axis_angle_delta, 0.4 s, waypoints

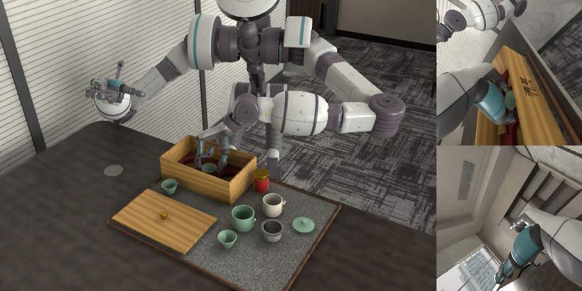R 706 -304 1149, 51 85 14, 75 -53 41, 119, tips 21 -14 152, 30 130 154, 6 130 155. L 612 -68 834, 40 -7 -91, 19 98 1, 36, tips 21 -19 153, 22 -97 155, 9 -54 82. Camera 1836 263 1760, -81 -19 -55, -21 98 -4

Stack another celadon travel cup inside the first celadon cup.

right position: 0.0 0.0 0.0
left position: 0.0 0.0 0.0; gripper: 4.4; thumb: 0.1 0.6 0.0; index: 0.0 -0.5 0.0; middle: 0.0 0.0 0.9
